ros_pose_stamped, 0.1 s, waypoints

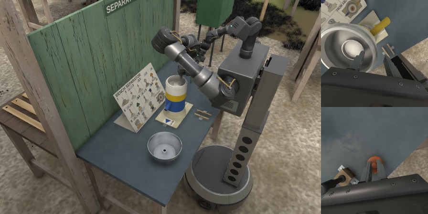R 515 -472 34, 23 35 -91, 83 -56 0, 15. L 354 45 265, -1 0 -100, -75 -66 1, 56. Base. Camera -134 1179 1194, 37 -62 -69, -86 -52 0
right_pose: {position: {x: 0.5148, y: -0.4723, z: 0.0342}, orientation: {x: -0.862, y: -0.458, z: -0.191, w: 0.102}}
right_gripper: {position: 0.0153}
left_pose: {position: {x: 0.3542, y: 0.0451, z: 0.2648}, orientation: {x: 0.910, y: -0.414, z: -0.003, w: 0.003}}
left_gripper: {position: 0.0559}
base: {forward: 0.0000, left: 0.0000, turn_left: 0.000}

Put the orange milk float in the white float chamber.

right_pose: {position: {x: 0.5143, y: -0.4716, z: 0.0360}, orientation: {x: -0.862, y: -0.458, z: -0.191, w: 0.102}}
right_gripper: {position: 0.0137}
left_pose: {position: {x: 0.3543, y: 0.0450, z: 0.2668}, orientation: {x: 0.911, y: -0.413, z: 0.000, w: -0.002}}
base: {forward: 0.0000, left: 0.0000, turn_left: -0.001}
